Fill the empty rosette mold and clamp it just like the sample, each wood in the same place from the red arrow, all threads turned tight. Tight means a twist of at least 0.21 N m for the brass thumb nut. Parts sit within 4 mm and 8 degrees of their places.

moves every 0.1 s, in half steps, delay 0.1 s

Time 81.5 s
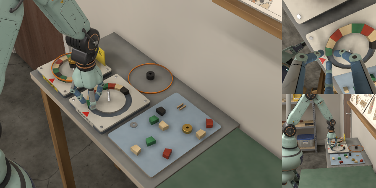C544 R455745487500600499598500479031t500476647i520512646m480511646e429610448

R531454489500494500500m498501500
R561460476500488500500
R592474464500482500500
R614488455500478500500
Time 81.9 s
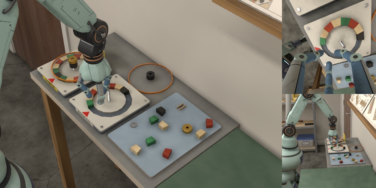C544 R464735483500600499599500486034t500475647i522512646m478513646e428607441

R626502453500476500500
R630514451501476499500
R628524450500474497500
R626530450500474497500
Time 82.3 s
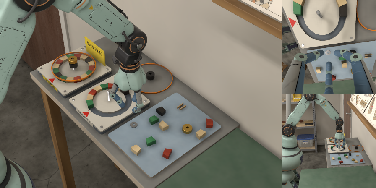C544 R492736473499600500600501504034t500475647i522512646m478513646e439611439

R609532456499478499500
R589532464499484499500
R554526480500490497500
R525518491
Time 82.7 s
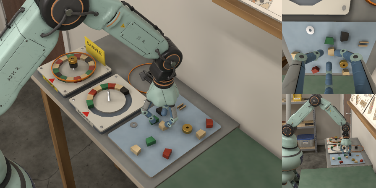C544 R513743464499600500598501518034t500475647i522512646m478513646e454621437

hold
hold
hold
hold
hold
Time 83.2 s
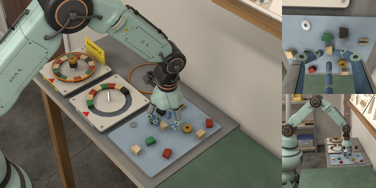C544 R515744463500600500598500519034t500475647i522512646m478513646e456623437

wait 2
R500510500
R500520500500502500500t500501499
R500524500t500505499i496498499m504498499
R500520500t500504500i496498500m503498500
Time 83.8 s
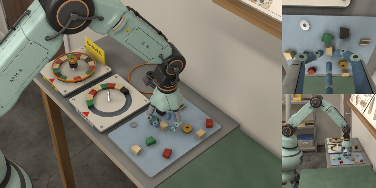C544 R515746463500600500598500519034t500475647i522512646m478513646e457624438

R500512500m503498500
R500506500t500501500i499499500m501500500
Rt500505498i495497498m506497498
Rt500502500i499499500m501499500
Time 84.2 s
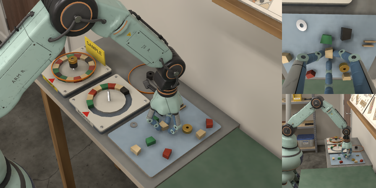C544 R515749463500600500598500518027t500479647i518511646m481511646e458626438

Rt500504498i495497498m504497498
Rt500504499i495496498m504498499
Rt500505498i494496497
Ri495496498
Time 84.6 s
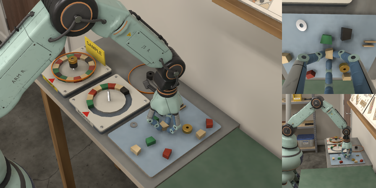C544 R515750463500600500598500518020t500482646i516510646m485508645e458626438

Ri496495498m502499499
hold
hold
R500492500
